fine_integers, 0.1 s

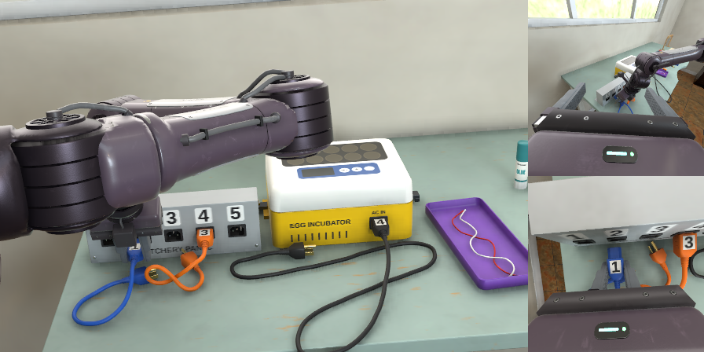R 478 -292 44, 38 -8 -92, -20 -98 0, 26. L 402 -59 344, 45 -85 -27, -88 -47 1, 110. Camera -641 -266 686, 88 -20 -42, -25 -97 -6
47847,-29249,4404,30235,-3039,6163,2589,40208,-5917,34428,18074,-10734,13632,11000

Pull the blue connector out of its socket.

48409,-27651,3874,30228,-3056,6165,0,40314,-5892,34390,18067,-10725,13639,11000
